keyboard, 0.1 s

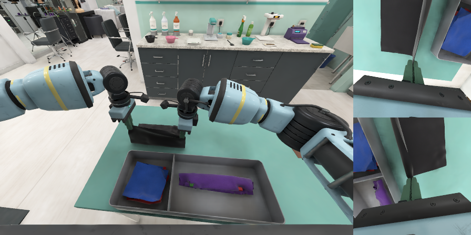R 24 433 320, -8 100 -2, 10 3 99, 2. L -197 407 344, 0 100 -7, -11 -7 -99, 2. Base. Head 0 46. Camera 1348, 0 72 70, 100 0 0

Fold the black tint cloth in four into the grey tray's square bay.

R> f3 w8 k1 L> d1 f4 w8 k1
